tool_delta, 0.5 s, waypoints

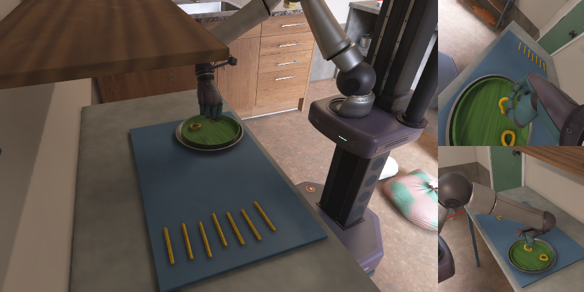R -17 510 846, 0 100 -1, 27 -1 -96, 0, tips 17 36 106, 19 50 108, 7 44 69, -10 41 62, -21 40 56. Base. Camera 586, 0 59 81, 100 1 0

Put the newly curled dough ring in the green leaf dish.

R481408506500500492500t500501499i500499499m500500500r500500501l500500500 B500500500
